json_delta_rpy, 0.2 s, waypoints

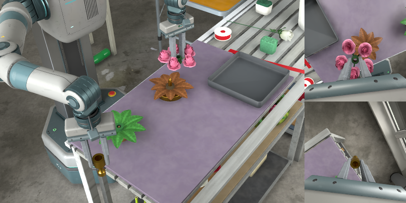R 765 -415 205, -1 0 -100, -56 -83 1, 35. L 517 164 147, 0 0 -100, -20 -98 0, 28. Base. Camera 1451 -761 1086, -57 47 -67, 68 73 -7

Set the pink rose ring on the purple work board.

{"right": {"position": {"x": -0.1, "y": 0.1, "z": 0.9}, "grip": 0.00}, "left": {"position": {"x": -23.2, "y": 69.6, "z": -5.0}, "rotation": {"roll": 0.3, "pitch": 0.3, "yaw": 0.0}, "grip": 0.21}, "base": {"forward": -0.2, "left": 0.1, "turn_left": 0.0}}
